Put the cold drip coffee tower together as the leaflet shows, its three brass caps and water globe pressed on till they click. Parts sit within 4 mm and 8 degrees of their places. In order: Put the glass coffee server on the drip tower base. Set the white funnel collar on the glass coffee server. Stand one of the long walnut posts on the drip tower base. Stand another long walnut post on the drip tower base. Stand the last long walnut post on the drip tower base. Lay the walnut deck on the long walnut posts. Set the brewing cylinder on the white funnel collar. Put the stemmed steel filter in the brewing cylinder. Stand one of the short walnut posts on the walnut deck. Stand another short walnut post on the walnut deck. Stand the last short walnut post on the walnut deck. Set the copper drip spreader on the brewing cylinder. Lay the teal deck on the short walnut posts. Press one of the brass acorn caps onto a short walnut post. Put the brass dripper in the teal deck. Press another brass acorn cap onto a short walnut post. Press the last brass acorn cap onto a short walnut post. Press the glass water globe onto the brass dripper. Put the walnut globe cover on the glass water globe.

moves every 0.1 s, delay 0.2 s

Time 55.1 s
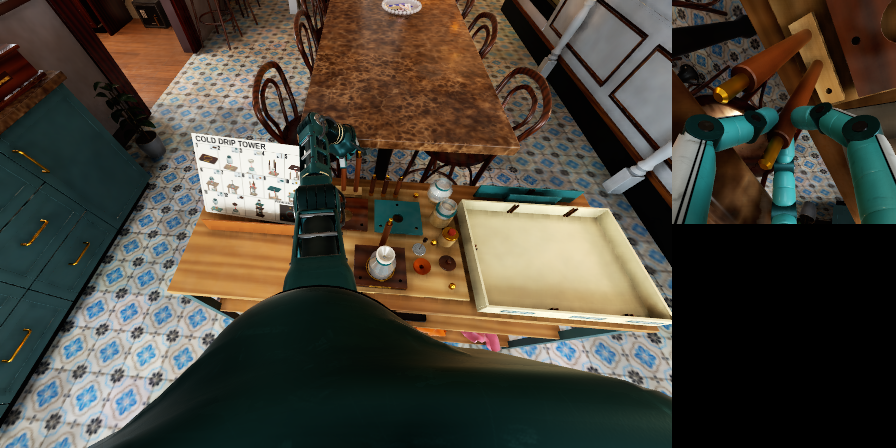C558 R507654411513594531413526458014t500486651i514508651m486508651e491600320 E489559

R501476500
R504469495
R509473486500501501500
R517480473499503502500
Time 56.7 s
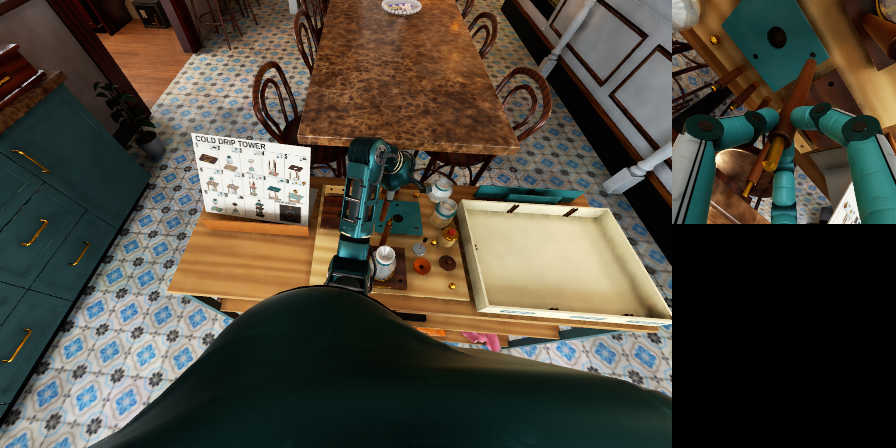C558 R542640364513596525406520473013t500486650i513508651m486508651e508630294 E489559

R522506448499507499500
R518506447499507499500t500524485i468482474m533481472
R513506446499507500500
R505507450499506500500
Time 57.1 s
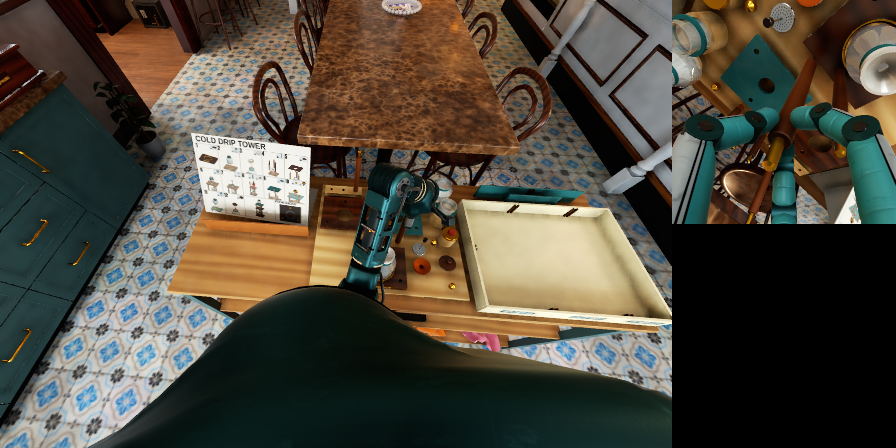C558 R553642343516596523404521482013t500486650i513508651m486508651e511637282 E489559

R497508455499505499500
R492507465499503499500
R490505476
R493502489
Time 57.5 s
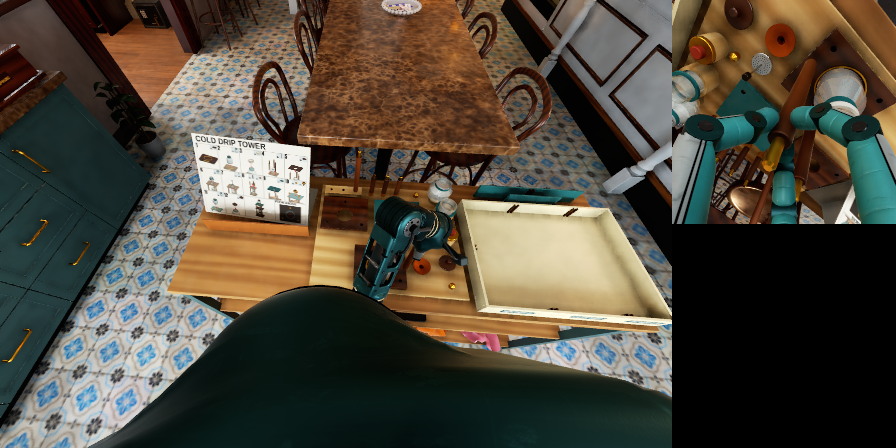C558 R556645322518596521403521490013t500486650i513508651m486508651e509642268 E489559

R497501497
hold
hold
hold
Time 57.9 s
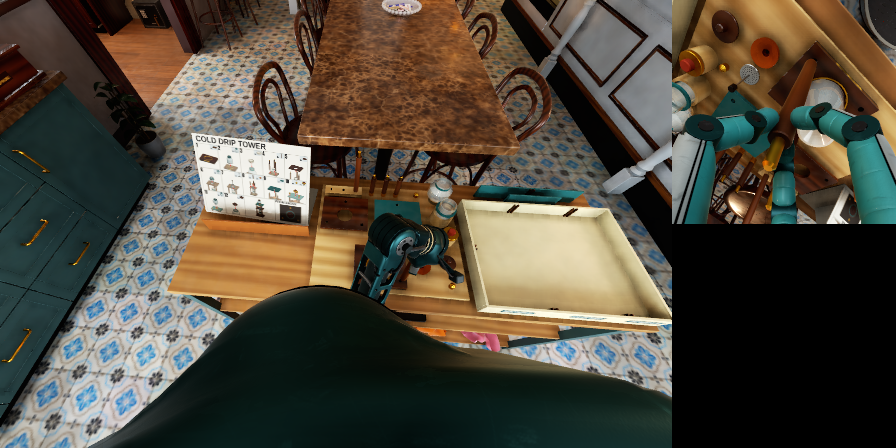C558 R553647315519596520403521491013t500486650i513508651m486508651e506644262 E489559

hold
hold
R499500499
hold
hold
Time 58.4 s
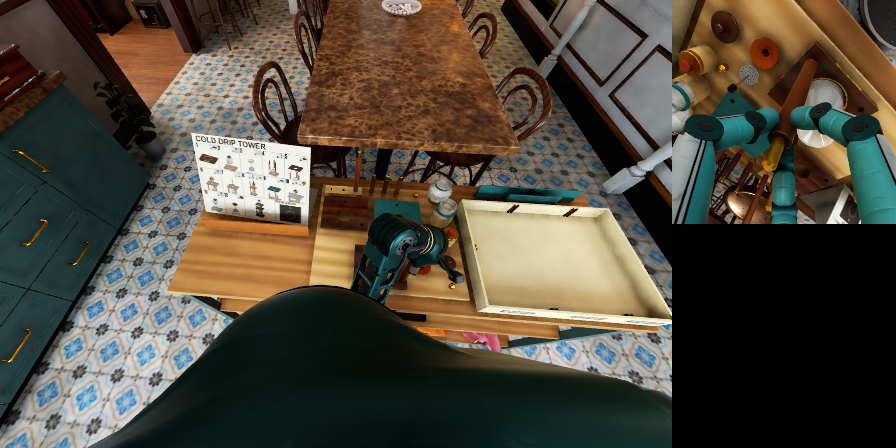C558 R553647315519596520403521491013t500486650i513508651m486508651e506644262 E489559

hold
R500504499501500501500
R501507498502500502500
R501506498502500502500
hold
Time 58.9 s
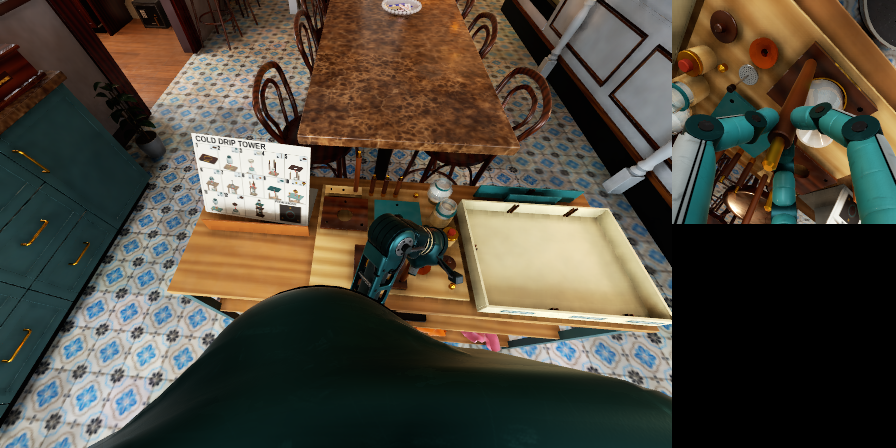C558 R553647315519596521403521491013t500486650i513508651m486508651e506644261 E489559

hold
hold
hold
R500501500
R500504500
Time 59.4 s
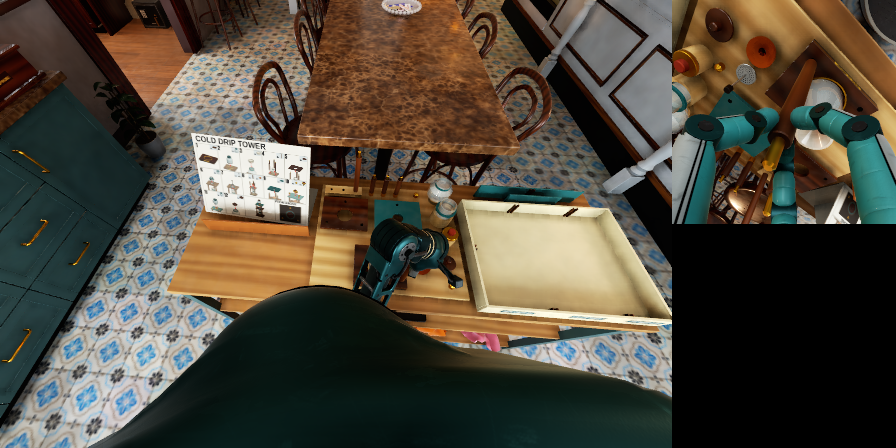C558 R553649315517596522402519491013t500486650i513508651m486508651e505644259 E489559

R500506500
R500507500i468483474
R500507500i468483474
R500507500i468483474
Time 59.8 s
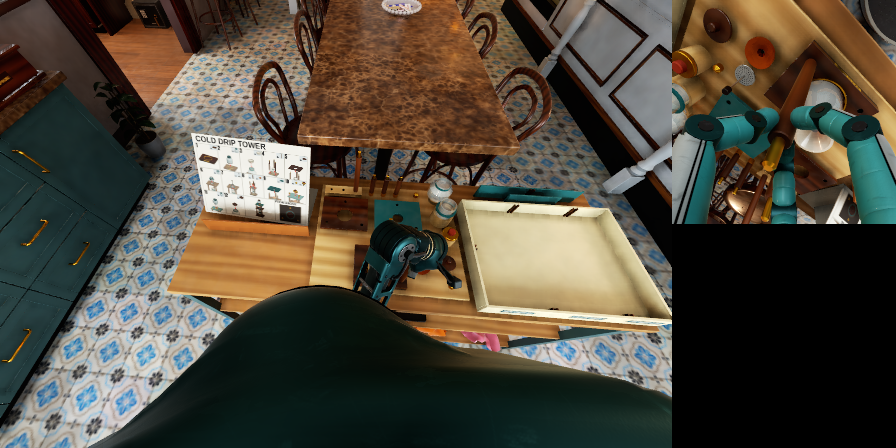C558 R553651315517596522402519491013t500486650i513508651m486508651e505645258 E489559

R500506500i468483474
Ri468483474
Ri468483474
R500500500i468483474
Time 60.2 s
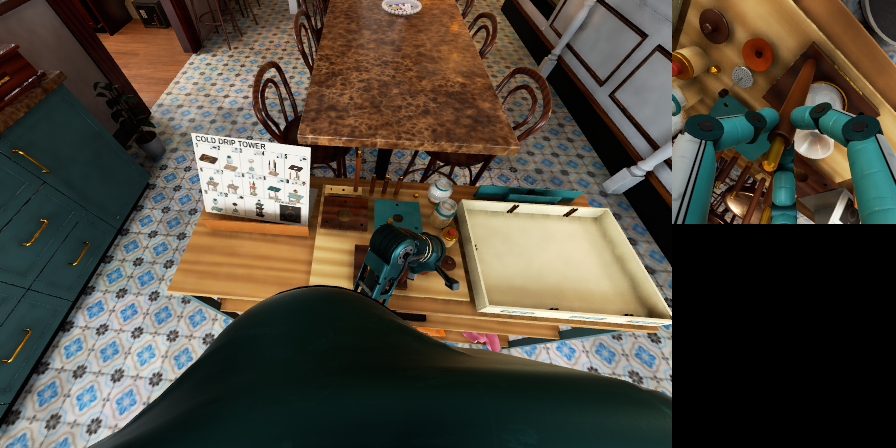C558 R553654315517596522402519491013t500486650i513508651m486508651e504645256 E489559

Ri468483474
Rt500518490i474487482m527485480
Rt500506497i490495495m510494495
Rt500499500i501500500m500500501
Rt500499500m499500500
R500501500t500499500i501501500m499501500
Rt500499500i501501500m499501499
Rt500494500i505503500m496503499
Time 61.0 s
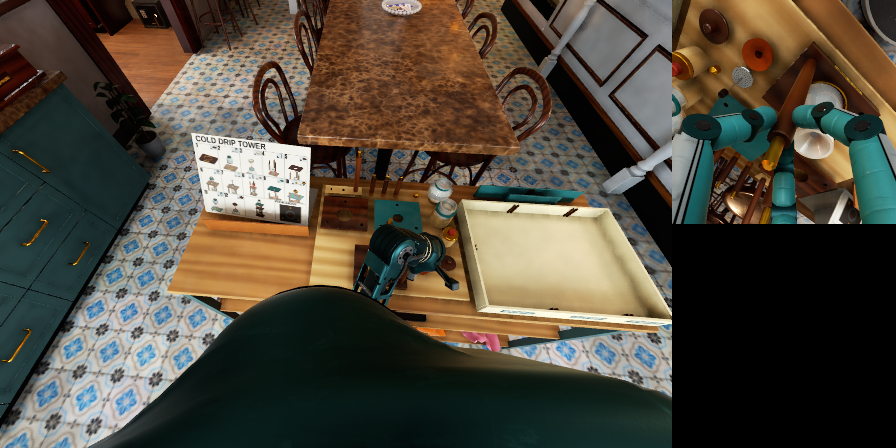C558 R553653315517596522402519491018t500484651i515509651m484509652e504645256 E489559

Rt500491501i507504501m493504500
Rt500493501m495503501
hold
hold
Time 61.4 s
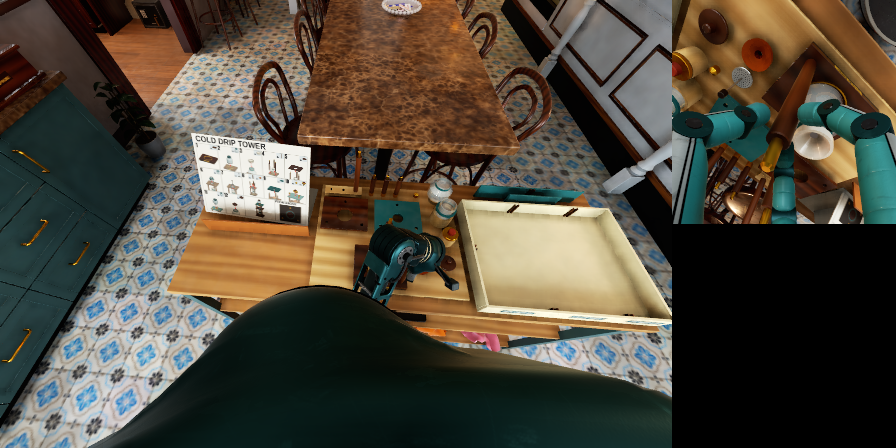C558 R553654315517596522402519491031t500476652i520512652m479512652e504645256 E489559

Rt500499500
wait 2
R500488500
R500476500
R500468500
R499468502
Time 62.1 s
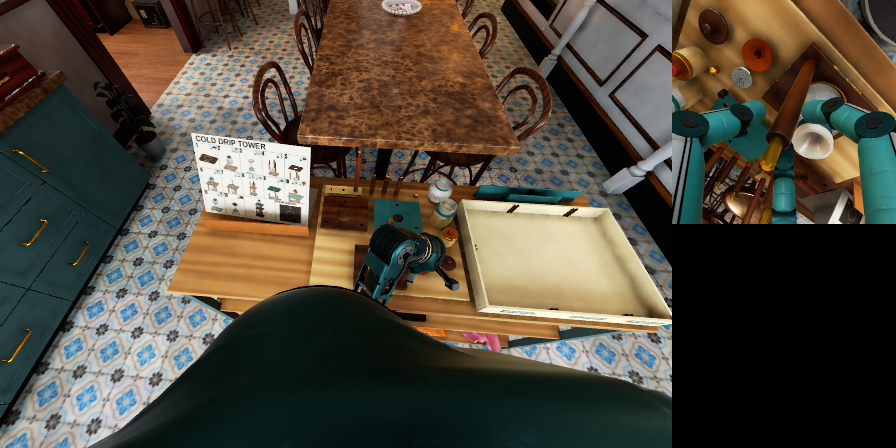C558 R553652315517596522402519491035t500474652i522513652m478513652e504645257 E489559

R495471513500497500500
R491476527500494500500
R487483540500491500500
R484488548500490499500
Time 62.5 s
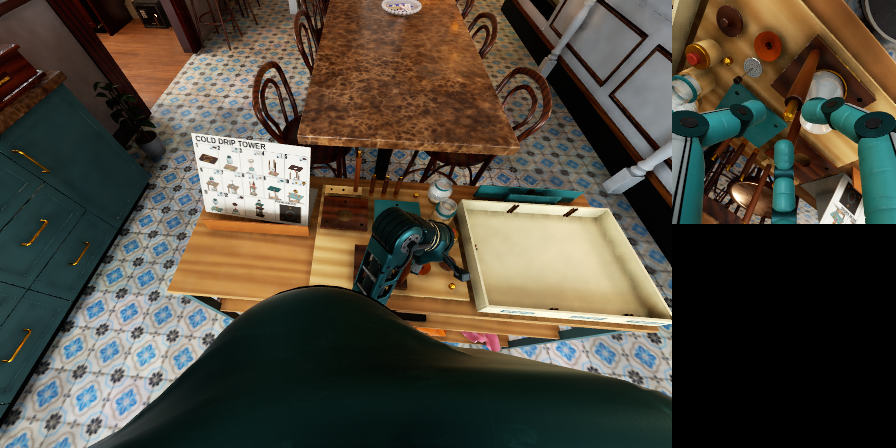C558 R552639317517596523402520490035t500474652i522513652m478513652e509642268 E489559

R482492551500491499500
R482494552501491499500
R482495552501492499500
R482495552502493499500
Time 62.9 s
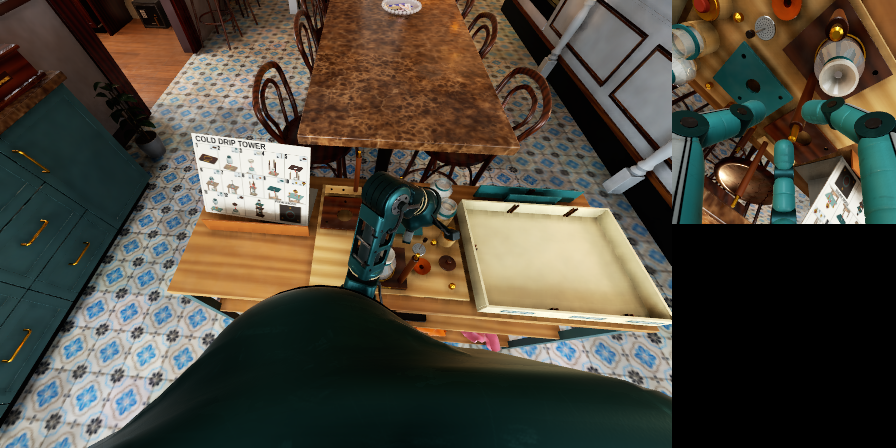C558 R546634335515596524405520477035t500474652i522513652m478513652e509637282 E489559

R482496553502494499500
R482498553502495499500
R482499552502495499500
R482499552502496499500
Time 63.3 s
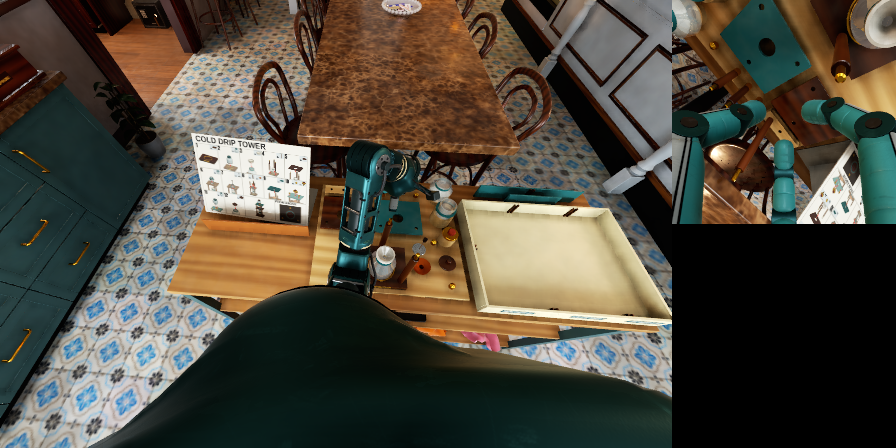C558 R538632357514595527408522468035t500474652i522513652m478513652e507630293 E489559

R482499552502496499500
R482500553502497499500
R482502553502497499500
R483503552502497500500
